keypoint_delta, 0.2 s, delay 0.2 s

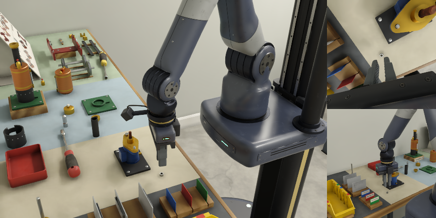R -4 600 728, 0 100 0, -21 0 98, 15. Base. Camera 1519, 0 52 85, 100 0 0

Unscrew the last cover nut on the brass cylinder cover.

R490440509472501506529501493 B500500500
